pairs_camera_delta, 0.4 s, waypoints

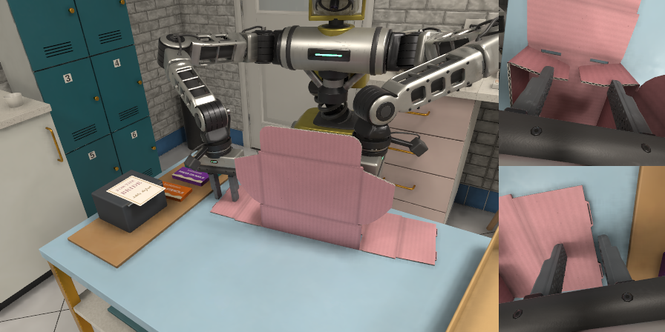R -57 71 917, 13 87 47, -91 -9 42, 38. L 233 75 755, 5 88 48, -43 45 -78, 64. Base. Camera 534, -6 -86 -50

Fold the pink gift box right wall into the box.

R: position x=+8 y=+2 z=-5 rotation rx=-0.2 ry=+0.0 rz=-0.1 grip=-1 | L: position x=+4 y=+15 z=+8 rotation rx=+1.9 ry=+0.7 rz=-0.4 grip=+1 | base forward=+0 left=+0 turn_left=+0.0
